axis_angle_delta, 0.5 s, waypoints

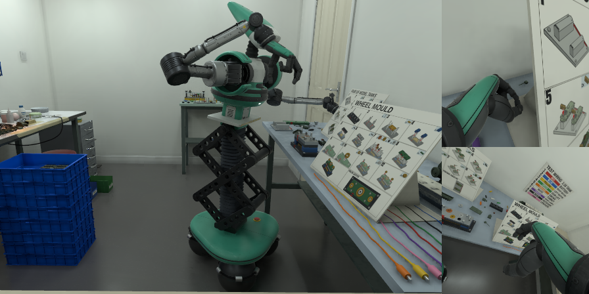R 331 -344 1125, 1 0 -100, 97 26 1, 68, tips 15 5 124, 23 88 125, 6 88 125, -10 40 66, -21 39 59. L 507 422 852, 27 -66 -70, -95 -28 -11, 4, tips 16 -34 124, 16 -60 125, 6 -44 65, -10 -42 58, -22 -41 53. Base. Camera 662 -1399 1164, -47 85 -26, 87 49 2

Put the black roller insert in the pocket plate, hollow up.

right position: 0.0 0.0 0.0; gripper: 6.8; thumb: 0.0 0.0 0.0; index: 0.0 0.0 0.0; little: 0.0 0.0 0.0
left position: -0.7 1.9 1.7; rotation: 0.27 0.48 -0.83 0.2; gripper: 0.0; thumb: 0.1 -0.4 -0.1; index: 0.0 0.4 -0.1; middle: 0.0 0.0 0.1; ring: 0.0 0.0 0.0; little: 0.0 0.0 0.0
base: 0.0 0.0 0.0
